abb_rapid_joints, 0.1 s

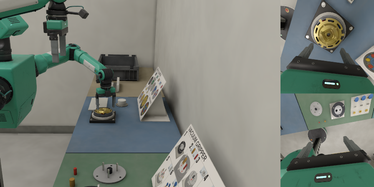R joints 4 138 26 99 -36 104 -154, 393 -369 548, 0 0 -100, 0 -100 0, 110. L joints 103 63 -113 115 -89 78 -15, 508 331 97, -1 1 -100, 91 41 -1, 94. Torso joints 639. Base. Camera 613 -1372 743, 6 95 -31, 100 -5 3
T_ROB_R: MoveAbsJ [4.4,137.7,26.0,98.8,-36.0,104.2,-154.1], vmax, fine, tool0;
T_ROB_R: g_MoveTo 110.0;
T_ROB_L: MoveAbsJ [103.3,62.8,-113.0,115.3,-89.3,78.2,-14.7], vmax, fine, tool0;
T_ROB_L: g_MoveTo 94.0;
Set_torso [639.1];
Set_base [0.0,0.0,0.0];

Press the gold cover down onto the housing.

T_ROB_R: MoveAbsJ [4.5,137.6,26.0,98.8,-36.0,104.2,-154.1], vmax, fine, tool0;
T_ROB_L: MoveAbsJ [101.2,61.0,-113.1,114.3,-90.3,76.0,-10.1], vmax, fine, tool0;
T_ROB_L: g_MoveTo 90.0;
